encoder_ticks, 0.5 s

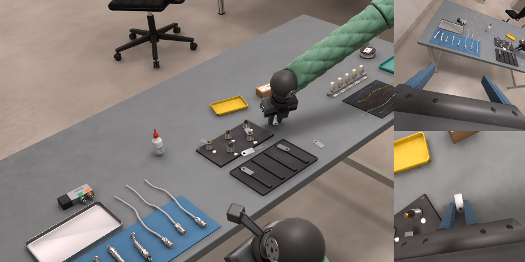R joints 26 113 -49 118 -110 65 102, 485 -787 15, 11 -43 -90, -97 -24 0, 21. L joints 81 47 -55 125 -98 71 27, 674 54 303, 43 -62 -66, -79 -61 5, 110. Torso joints 526. Camera 684 773 1077, 3 -82 -57, -99 3 -11
2341,3329,1495,3394,796,2783,3203,21,2967,2577,1421,3475,938,2860,2356,110,526

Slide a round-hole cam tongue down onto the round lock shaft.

2346,3337,1502,3395,810,2790,3193,0,2968,2577,1421,3475,938,2860,2357,110,526
